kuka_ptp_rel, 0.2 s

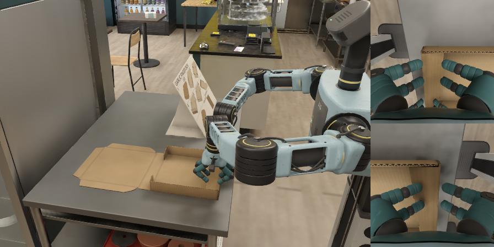R joints 77 27 -90 103 -103 87 75, 423 -47 30, 0 0 -100, -100 -2 0, 30, tips 19 -23 109, 19 23 109, -19 23 109, -19 -22 109. L joints 98 37 -107 109 -88 76 72, 432 110 60, 0 0 -100, 100 1 0, 29, tips 19 22 109, 19 -23 109, -19 -22 109, -19 23 109. Torso joints 742. Base. Camera 327 989 771, 20 -85 -48, -97 -23 0

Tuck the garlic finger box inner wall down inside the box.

R: PTP_REL {A1 -0.06, A2 0.03, A3 -0.05, A4 0.03, A5 -0.07, A6 -0.06, A7 0.02}
R: GRIP(29.7)
L: PTP_REL {A1 -2.15, A2 -2.38, A3 -0.90, A4 -0.96, A5 -2.10, A6 -1.67, A7 1.92}
L: GRIP(28.5)
